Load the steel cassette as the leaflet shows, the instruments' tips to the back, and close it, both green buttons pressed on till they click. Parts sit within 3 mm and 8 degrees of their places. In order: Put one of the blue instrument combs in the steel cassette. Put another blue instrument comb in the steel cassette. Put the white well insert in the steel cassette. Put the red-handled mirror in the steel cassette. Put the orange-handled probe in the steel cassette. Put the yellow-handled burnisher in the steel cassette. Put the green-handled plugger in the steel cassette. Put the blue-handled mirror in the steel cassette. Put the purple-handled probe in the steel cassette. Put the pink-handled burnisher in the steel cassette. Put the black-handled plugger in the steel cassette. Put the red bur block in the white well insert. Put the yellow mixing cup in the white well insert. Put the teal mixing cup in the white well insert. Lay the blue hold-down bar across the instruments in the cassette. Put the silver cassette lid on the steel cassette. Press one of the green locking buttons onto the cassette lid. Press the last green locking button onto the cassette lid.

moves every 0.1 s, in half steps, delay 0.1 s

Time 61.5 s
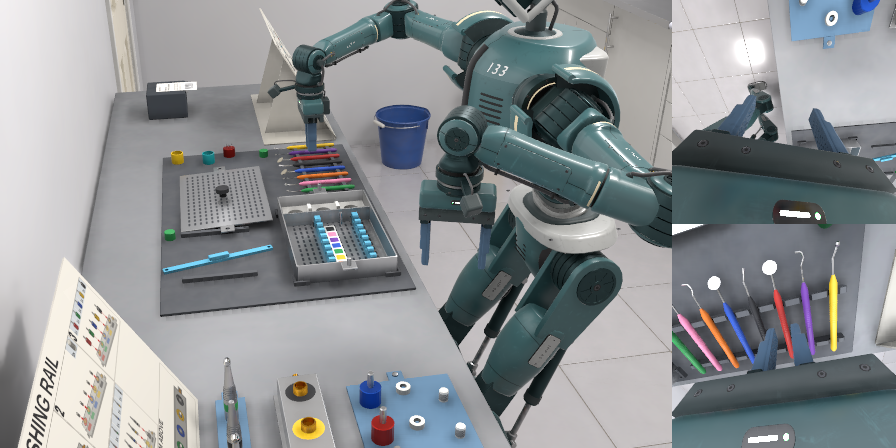C528 R479682709499600499482501598020e536616758 L543656522500600501401500516075e611624503

L509494476
hold
hold
hold
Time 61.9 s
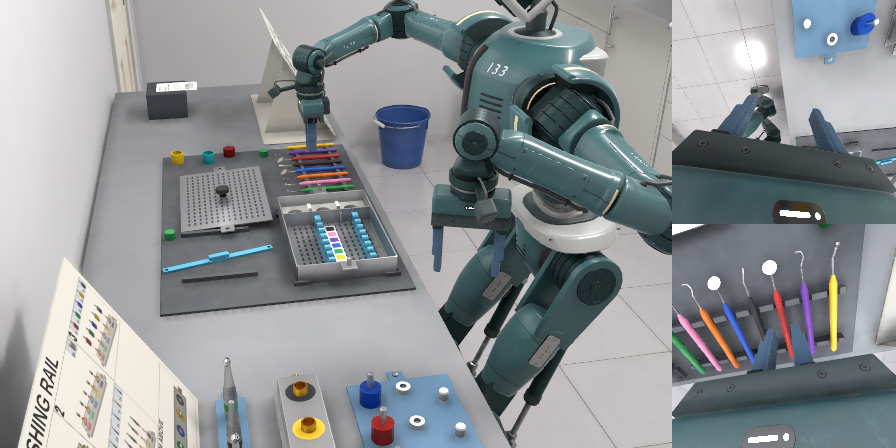C528 R479682709499600499482501598020e536616758 L545655516500600500401500517075e614627504

hold
R500518500
R502536500
R502538502
R500530502
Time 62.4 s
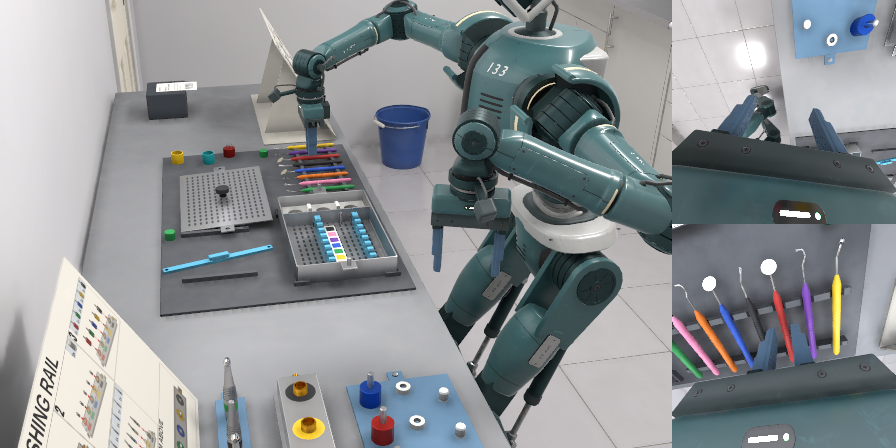C528 R480685709499600499482501598020e536617758 L545655516500600500401500517075e614627504

R500516500
hold
R500500500
R500500500502498500487
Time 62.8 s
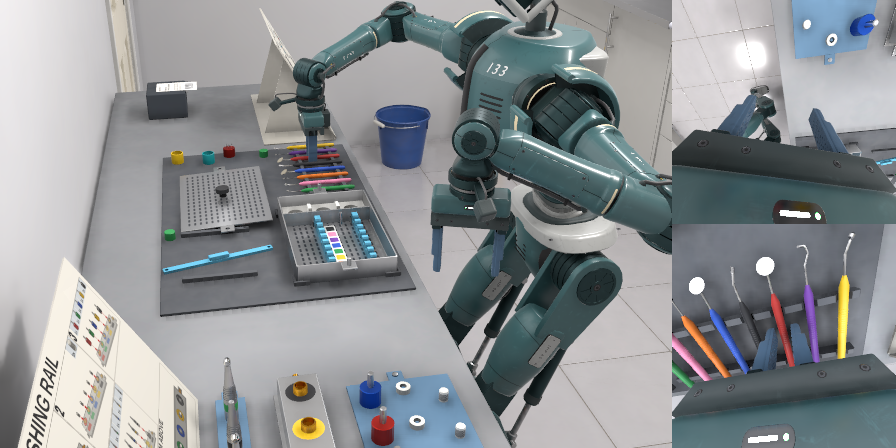C528 R480689709499600499482501598020e536618758 L545655516500600500401500517075e614626503

hold
R500500500500500500500
hold
R500488500
